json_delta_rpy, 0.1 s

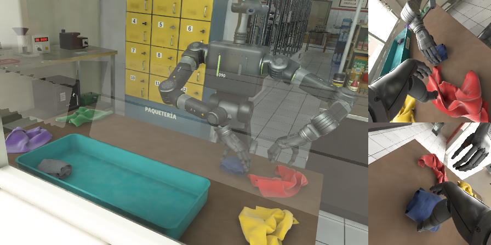R 387 185 831, 0 3 -100, 5 100 3, 96, tips 15 -12 123, 21 106 124, 4 106 125, -13 107 122, -28 105 102. L 409 370 915, 0 -2 -100, -18 98 -2, 50, tips 15 -14 124, 21 -79 125, 4 -79 125, -12 -79 121, -27 -82 109. Base. Camera 1518 455 1463, -84 -40 -38, -46 88 9

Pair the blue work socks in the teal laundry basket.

{"right": {"position": {"x": -0.1, "y": -0.1, "z": -0.9}, "grip": 0.99}}
